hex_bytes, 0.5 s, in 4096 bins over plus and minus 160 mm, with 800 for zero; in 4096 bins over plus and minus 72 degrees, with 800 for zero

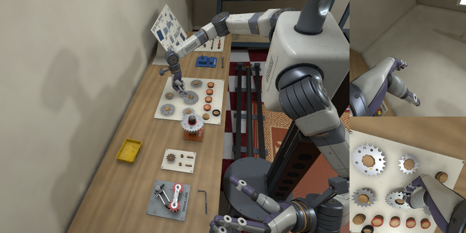R -17 856 960, 62 61 -49, -48 79 38, 0, tips 16 40 124, 25 51 125, 9 52 125, -10 40 62, -21 39 56. L 66 442 167, -86 -14 49, 42 35 84, 96, tips 15 12 123, 21 -106 124, 4 -106 125, -13 -107 122, -28 -104 102. Base. Camera 890, -7 74 67, 100 9 0

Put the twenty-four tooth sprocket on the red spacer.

80078A7E9800800800FFF8008008008008008008008008008028047D97F880E7D2800800800800800800000800800800800800800800800800800800800800800800800800800
